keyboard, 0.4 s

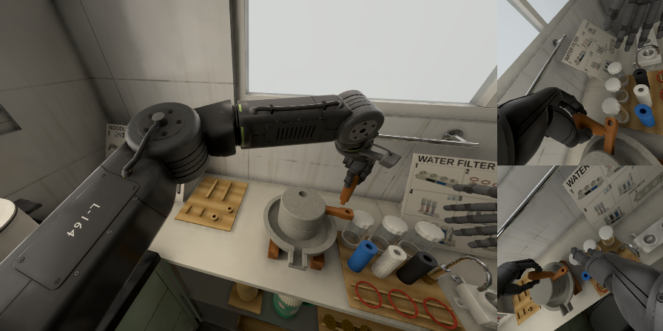R 352 227 192, -84 39 37, 53 75 40, 40, tips 58 73 72, 29 120 81, 5 132 82, -19 124 78, -41 102 71. L 260 275 318, -3 100 0, -85 -3 -52, 20, tips 13 -23 104, 20 -55 105, 5 -56 105, -8 -35 47, -18 -35 43. Base. Camera 546, 0 58 82, 100 0 0

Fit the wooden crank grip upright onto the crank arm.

L> d16 f10 s6 x15
